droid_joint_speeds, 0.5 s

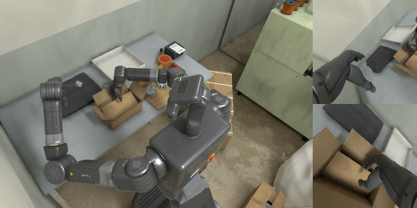R joints 73 15 -78 62 59 -78 48, 577 -66 937, -35 0 -94, 94 -1 -35, 40, tips 15 19 124, 24 75 125, 6 75 125, -10 40 66, -21 39 59. L joints 67 38 -29 95 57 -87 13, 573 232 1207, 18 -9 -98, -92 34 -20, 96, tips 15 12 123, 21 -106 124, 4 -106 125, -13 -107 122, -28 -104 102. Torso joints 375. Base. Camera -232 426 2049, 44 -45 -78, -68 -74 5

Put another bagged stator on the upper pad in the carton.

[0.10, 0.42, 0.02, 0.48, -0.05, -0.22, 0.41, 0.11, 0.000, -0.050, 0.000, 0.000, 0.045, 0.000, 0.000, 0.049, 0.000, 0.000, 0.000, 0.000, 0.000, 0.000, 0.000, 0.00, 0.00, 0.00, 0.00, 0.00, 0.00, 0.00, 0.00, 0.000, 0.000, 0.000, 0.000, 0.000, 0.000, 0.000, 0.000, 0.000, 0.000, 0.000, 0.000, 0.000, 0.000, 0.000, 0.001, 0.000, 0.000, 0.000]
